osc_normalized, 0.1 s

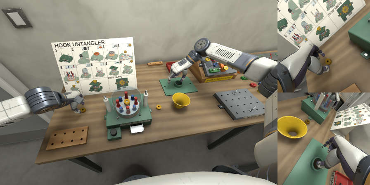R 581 -325 61, 0 0 -100, 1 100 0, 43, tips 15 7 124, 15 86 125, 6 43 74, -10 40 66, -21 39 60. L 502 222 41, 0 0 -100, -99 15 0, 24, tips 15 -19 124, 15 -74 126, 6 -44 74, -10 -41 66, -22 -39 60. Base. Head -10 49. Camera 127 -14 524, 65 -12 -75, -18 -98 0

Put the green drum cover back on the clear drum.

[0.017, -0.055, -0.053, 0.000, 0.000, 0.000, 0.11, 0.000, 0.000, 0.000, 0.000, 0.000, 0.000, 0.000, 0.000, 0.000, 0.000, 0.000, 0.000, 0.000, 0.000, 0.000, 0.000, 0.000, 0.000, 0.000, 0.000, 0.000, 0.49, 0.000, 0.000, 0.000, 0.000, 0.000, 0.000, 0.000, 0.000, 0.000, 0.000, 0.000, 0.000, 0.000, 0.000, 0.000, 0.000, 0.000, 0.000, 0.000, 0.000]
